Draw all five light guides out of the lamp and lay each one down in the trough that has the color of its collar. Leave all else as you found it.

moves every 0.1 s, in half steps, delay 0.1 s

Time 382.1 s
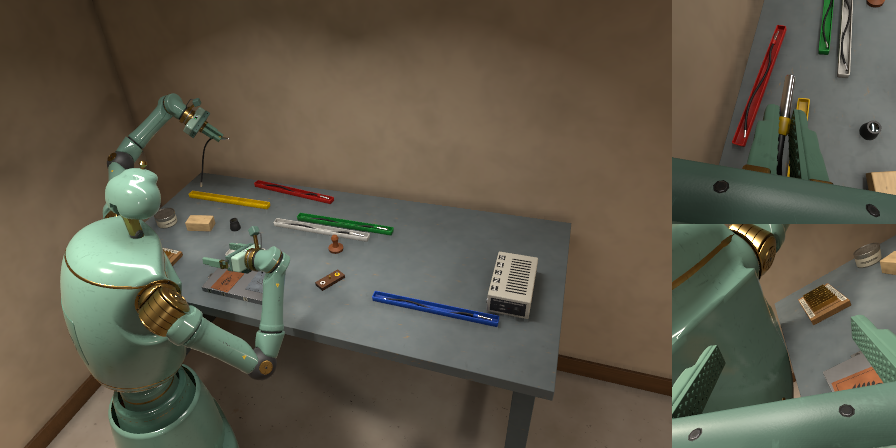C536 R385750571413514547549525583110e418797501 L367724720575565490465528411010e283720677

hold
hold
hold
hold
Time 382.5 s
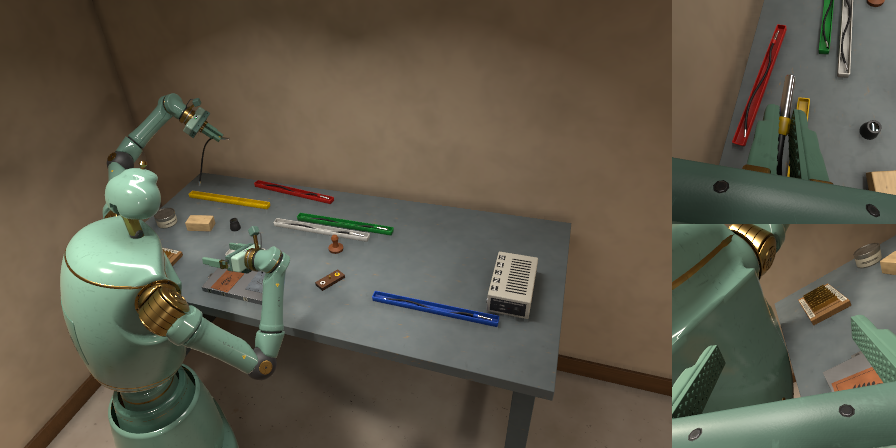C536 R385750572413514547549525583110e418797501 L367724720575565490465528411010e283720677

hold
hold
hold
hold
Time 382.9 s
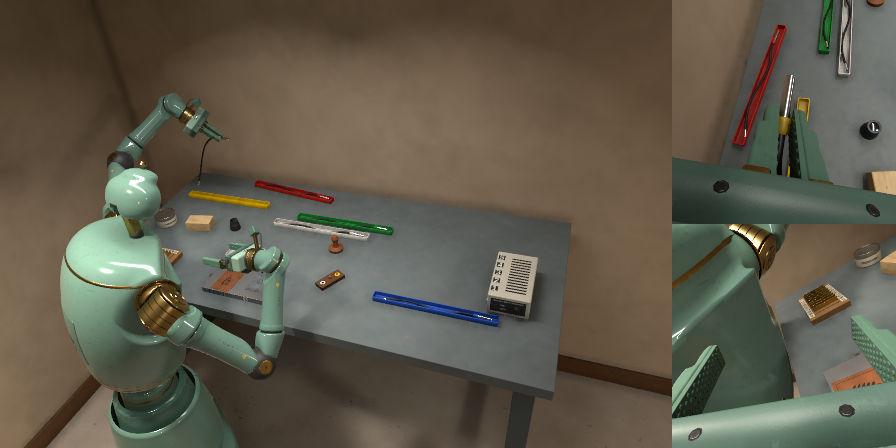C536 R385750572413514547549525583110e418797501 L367724720575565490465528411010e283720677

hold
hold
hold
hold
hold
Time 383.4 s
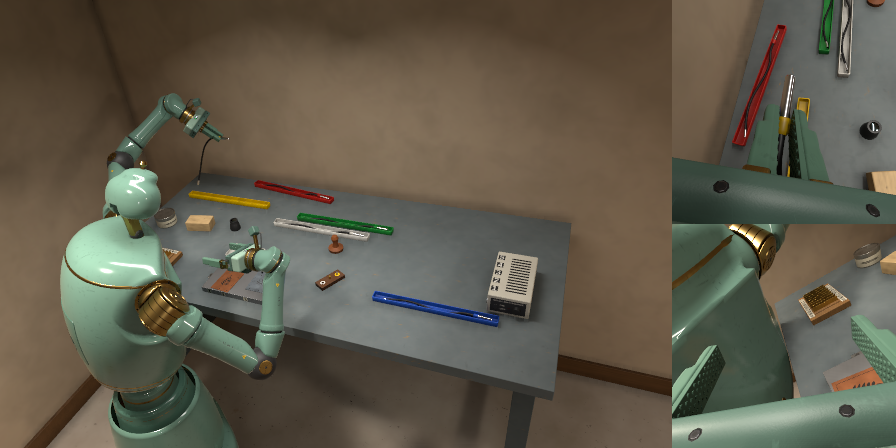C536 R386750572413514547549525583110e418797501 L367724720575565490465528411010e283720677

L502512508
L506526517
L509534520
L508532518
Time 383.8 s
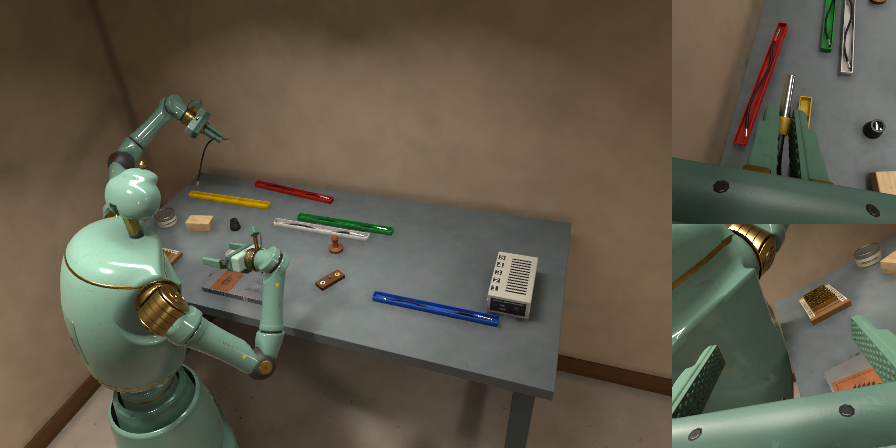C536 R385750571413514547549525583110e418797501 L368726721575565490464527411010e284721677

L504530509
L499528502
L498530499
L499528497
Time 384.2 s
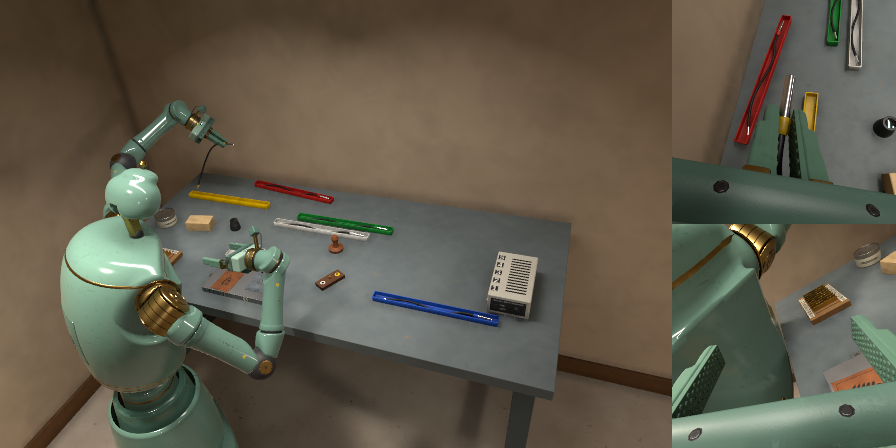C536 R386750572413514547549525583110e418797501 L369733724575565490465528411010e284723678

L504532493
L513536489497500501500
L530546476496500502500
L546556465493500503500
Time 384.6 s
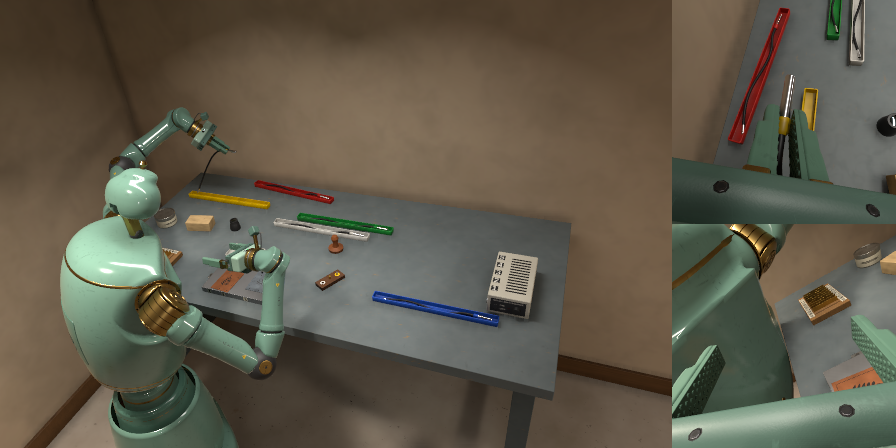C536 R385750572413514547549525583110e418797501 L371741723575565490465527410010e282726678

L551568461491500504500
L549578464488500505500
L545590471485500505500
L539596477483500506500e534510509
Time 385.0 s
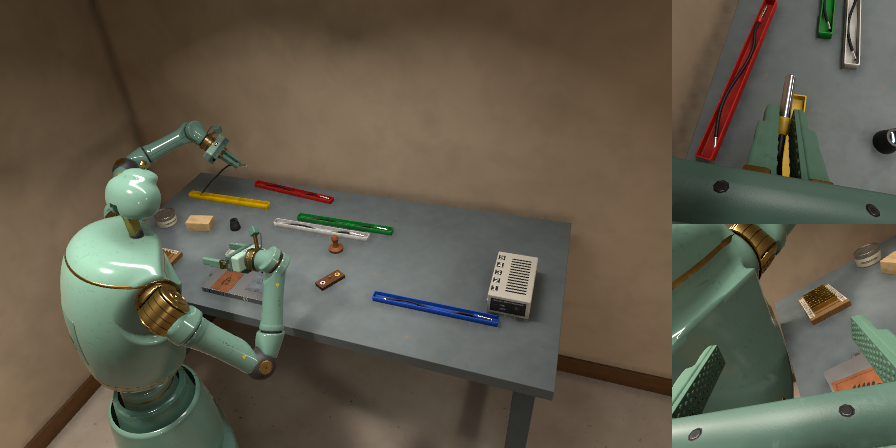C536 R385750571413514547549525583110e418797501 L381755716573567486464520409010e285729679

L531596483483500506500
L522592490485500505500
L513588494488500505500
L507582497491500504500
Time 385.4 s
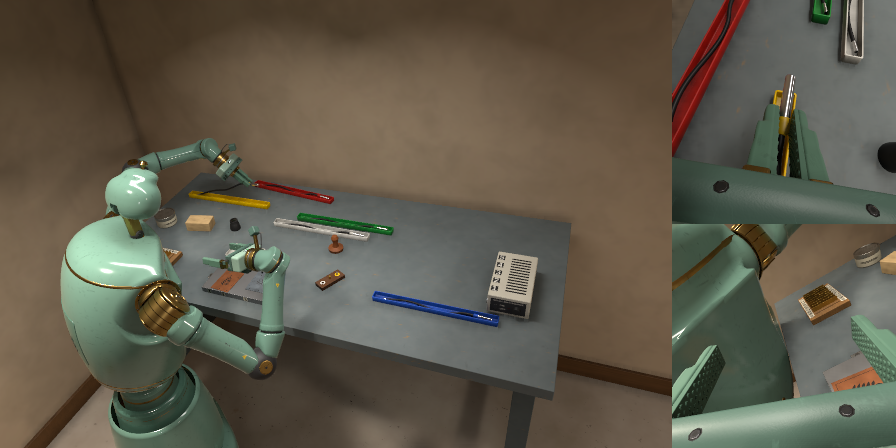C536 R386750571413514547549525583110e418797501 L388775712570568477463507407010e292732681

L503566499493498503500
L503550499493498503500
L502526501
L500510500
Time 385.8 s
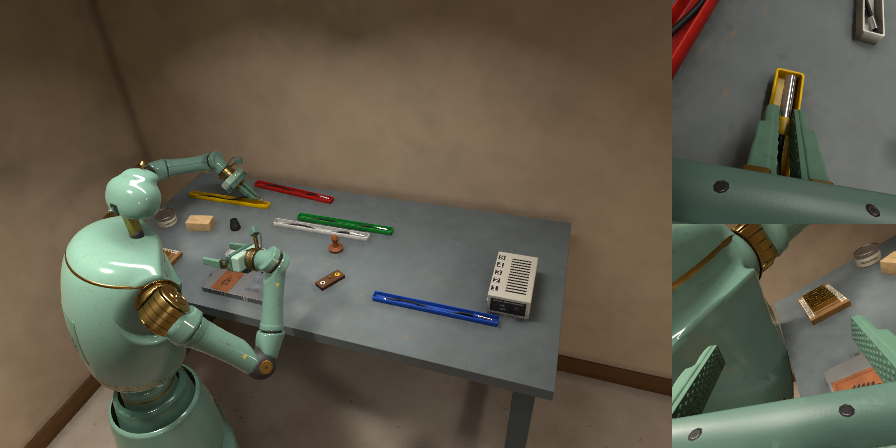C536 R385750572413514547549525583110e418797501 L390790712568568473463500407010e297737681

hold
hold
L498498499500500500510
L498498499500500500508
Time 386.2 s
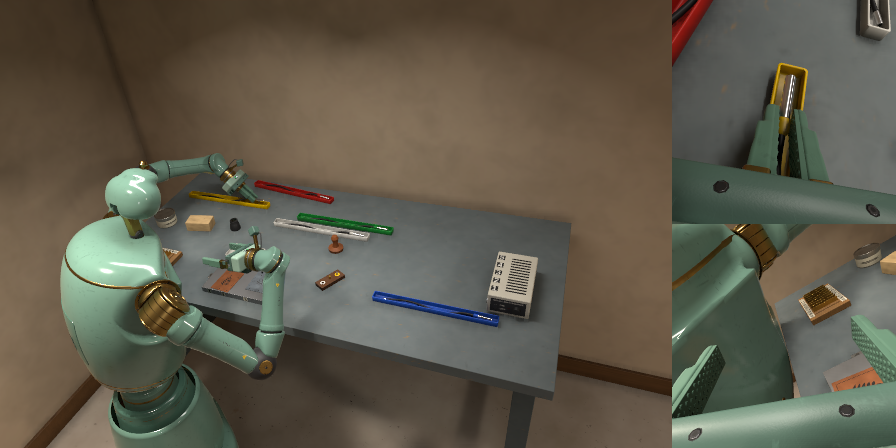C536 R385750571413514547549525583110e418797501 L390792712568568473463500407010e298738681

hold
hold
hold
hold
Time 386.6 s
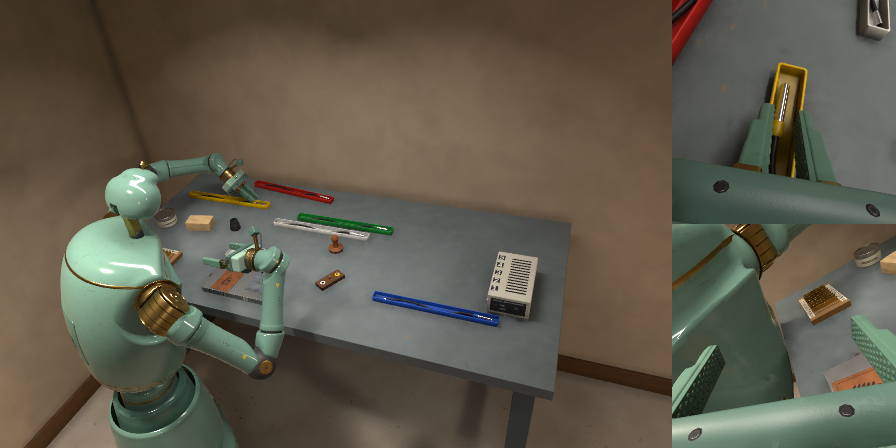C536 R386750572413514547549525583110e418797501 L390792712568568473463500407018e298738681

hold
L495478501
L487454502500500500505
L476428502501496498500
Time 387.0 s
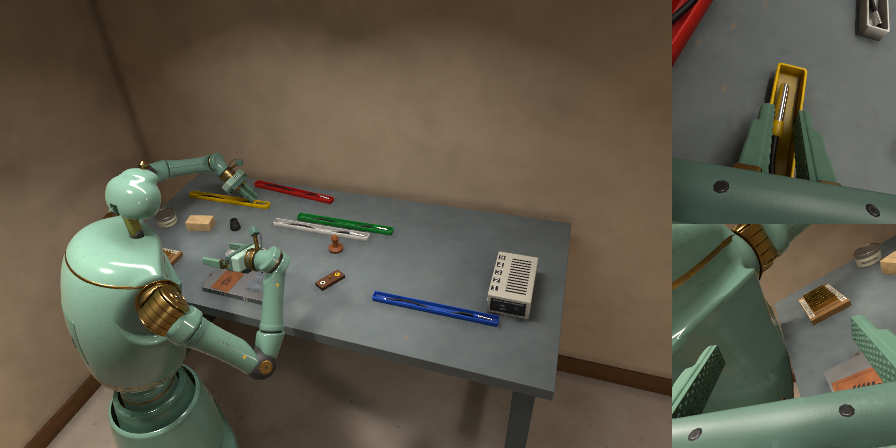C536 R386750572413514547549525583110e418797501 L389790712568568473463500407018e297737681

L463414499501492498511
L452408495499488497500
L445408491499482497510
L441408486500480496500
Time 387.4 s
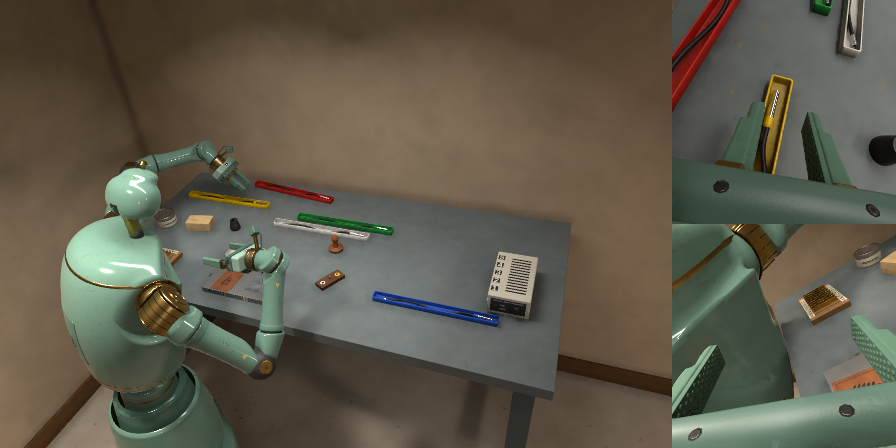C536 R386750571413513547549525584110e418797501 L382773712570567477469501405034e286733680

L441408486500480496511
L440410488498480496500
L440410488498478496510
L438406487500478496500
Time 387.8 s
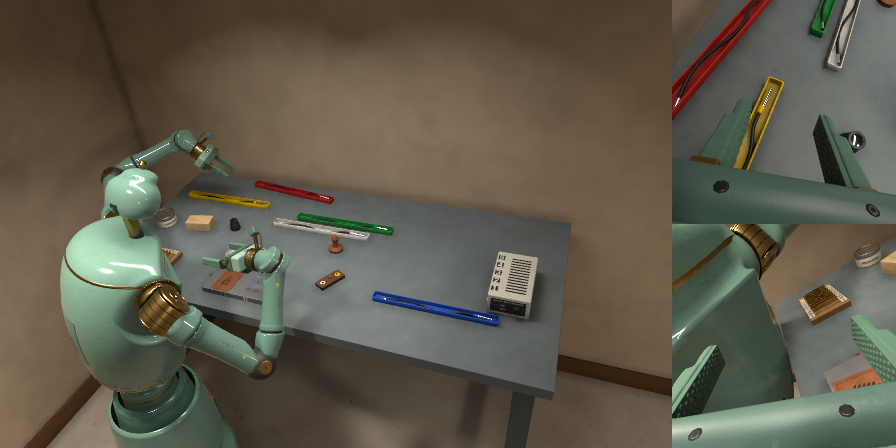C536 R385750571413513547549525584110e418797501 L370754709575565488484501401055e271735675

L438406487500480496511
L438408487499480497500
L440410488499480497510
L441408486500478496500
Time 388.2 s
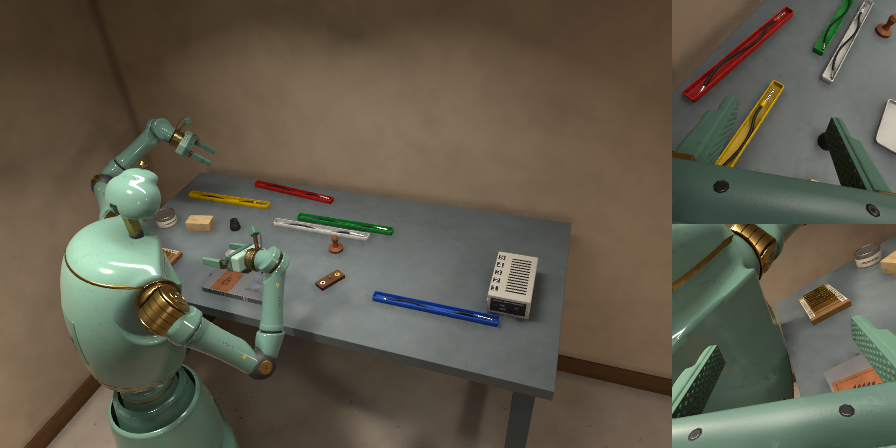C536 R385750571413513547549525584110e418797501 L357735707578562501500502400076e263738671

L441406486500478496511
L440406488500480496500
L440408488499480497509
L443412487499480497500
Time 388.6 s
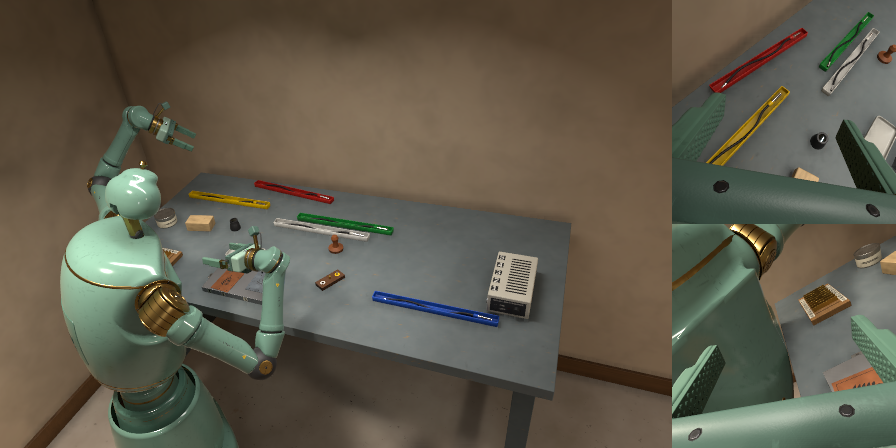C536 R385750571413514547549525584110e418797501 L344716704579559514516502401097e261738670

L447418487500480496504
L459436490499484497500
L472456493498490499500
L486476496500496500500
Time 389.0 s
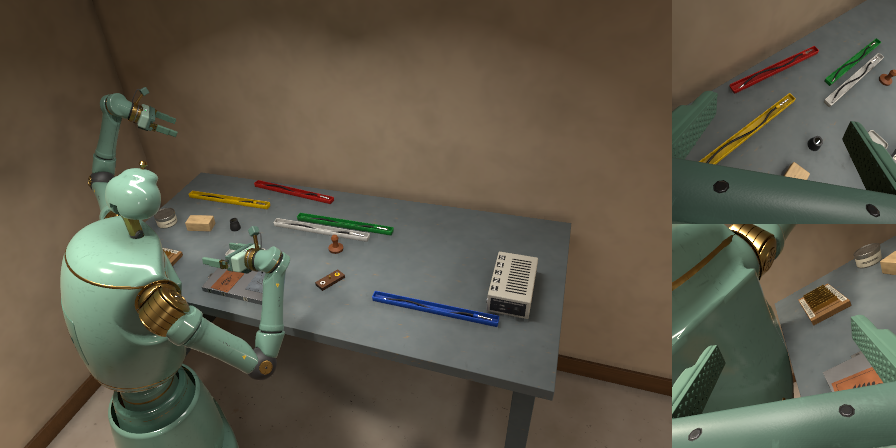C536 R385750571413514547549525584110e418797501 L333699702578557524529500404110e264733671

hold
hold
hold
hold
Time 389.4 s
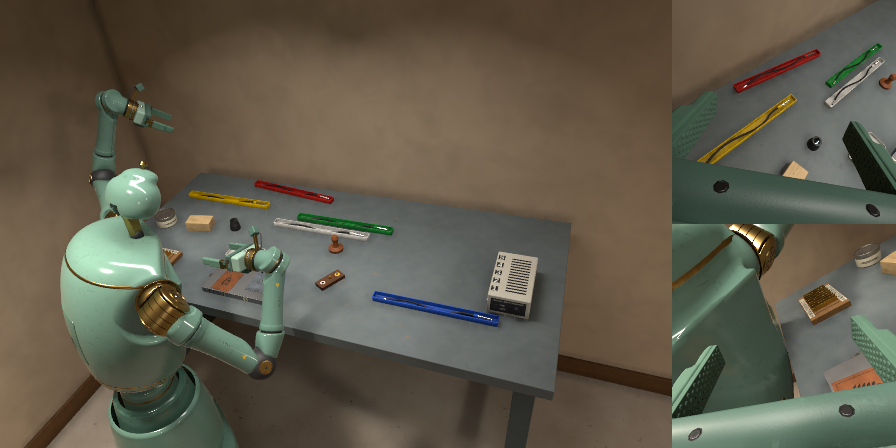C536 R385750572413514547549525583110e418797501 L331696701578557526531500405110e265732671

hold
hold
hold
hold
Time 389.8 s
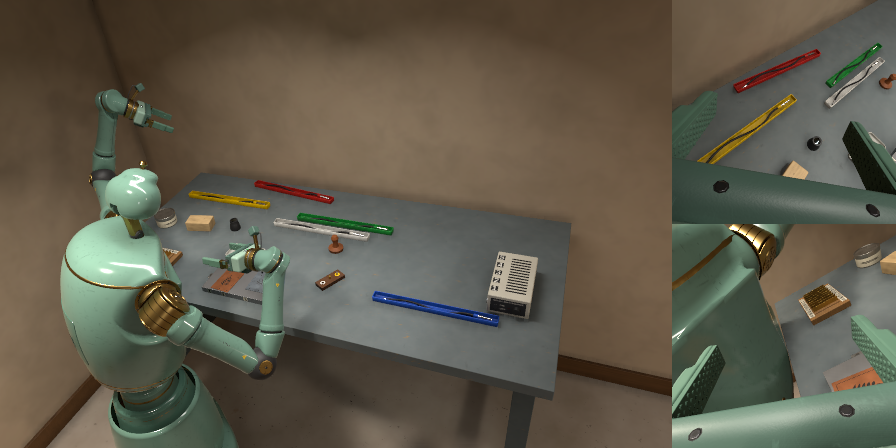C536 R385750571413514547549525583110e418797501 L331696701578557526531500405110e265732671

hold
hold
hold
hold
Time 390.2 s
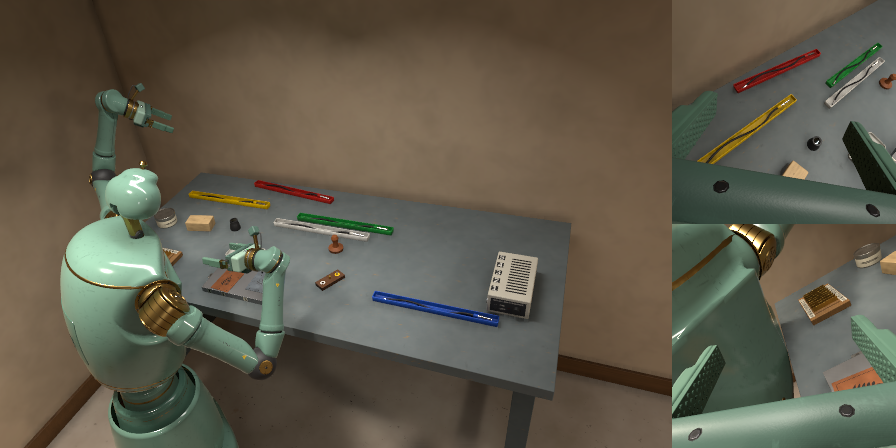C536 R385750571413514547549525583110e418797501 L331696701578557526531500405110e265732671

done
